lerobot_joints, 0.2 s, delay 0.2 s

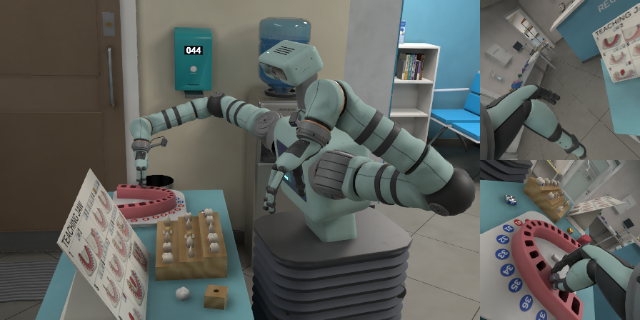R joints 61 92 -65 78 -62 78 71, 486 -450 66, 0 0 -100, 29 96 0, 0, tips 4 31 105, 20 48 106, 5 38 58. L joints 122 132 -67 127 139 -123 93, 318 448 360, 0 -1 -100, -86 -50 0, 81, tips 13 10 103, 18 -89 104, 3 -90 105. Torso joints 183. Base. Camera 669 1290 736, -28 -91 -32, -96 29 3
{"right_j1.pos": 60.8, "right_j2.pos": 92.1, "right_j3.pos": -65.4, "right_j4.pos": 78.3, "right_j5.pos": -62.3, "right_j6.pos": 77.9, "right_j7.pos": 70.8, "right_grip.pos": 0, "right_thumb_x.pos": 4.1, "right_thumb_y.pos": 31.3, "right_thumb_z.pos": 104.6, "right_index_x.pos": 19.8, "right_index_y.pos": 47.8, "right_index_z.pos": 106.3, "right_middle_x.pos": 5.2, "right_middle_y.pos": 37.7, "right_middle_z.pos": 57.9, "left_j1.pos": 121.8, "left_j2.pos": 131.6, "left_j3.pos": -66.9, "left_j4.pos": 126.9, "left_j5.pos": 139.5, "left_j6.pos": -123.0, "left_j7.pos": 93.3, "left_grip.pos": 100, "left_thumb_x.pos": 12.7, "left_thumb_y.pos": 10.3, "left_thumb_z.pos": 103.3, "left_index_x.pos": 17.8, "left_index_y.pos": -89.1, "left_index_z.pos": 104.3, "left_middle_x.pos": 3.4, "left_middle_y.pos": -89.6, "left_middle_z.pos": 105.2, "t1.pos": 182.9, "forward.pos": 0.0, "left.pos": 0.0, "turn_left.pos": 0.0}

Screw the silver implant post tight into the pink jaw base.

{"right_j1.pos": 60.8, "right_j2.pos": 92.0, "right_j3.pos": -65.4, "right_j4.pos": 78.1, "right_j5.pos": -62.3, "right_j6.pos": 77.8, "right_j7.pos": 70.7, "right_grip.pos": 0, "right_thumb_x.pos": 17.6, "right_thumb_y.pos": 44.3, "right_thumb_z.pos": 99.4, "right_index_x.pos": 16.3, "right_index_y.pos": 32.8, "right_index_z.pos": 99.3, "right_middle_x.pos": 5.2, "right_middle_y.pos": 37.7, "right_middle_z.pos": 58.7, "left_j1.pos": 121.8, "left_j2.pos": 131.6, "left_j3.pos": -66.8, "left_j4.pos": 126.9, "left_j5.pos": 139.5, "left_j6.pos": -123.0, "left_j7.pos": 93.3, "left_grip.pos": 100, "left_thumb_x.pos": 12.7, "left_thumb_y.pos": 10.3, "left_thumb_z.pos": 103.3, "left_index_x.pos": 17.8, "left_index_y.pos": -89.1, "left_index_z.pos": 104.3, "left_middle_x.pos": 3.4, "left_middle_y.pos": -89.6, "left_middle_z.pos": 105.2, "t1.pos": 182.9, "forward.pos": 0.2, "left.pos": 0.0, "turn_left.pos": 0.0}
